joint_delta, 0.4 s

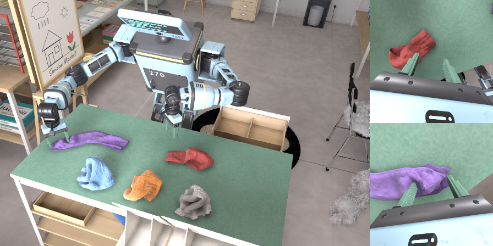R joints 99 35 -65 51 72 -92 -35, 642 -369 824, -4 4 -100, 74 -67 -5, 76. L joints 122 42 -88 107 93 -93 25, 493 185 948, 1 0 -100, -65 -76 -1, 60. Torso joints 390. Base. Camera 1681 620 2019, -74 -23 -63, -33 94 4

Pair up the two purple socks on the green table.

R494499500498498506499500 B500500500
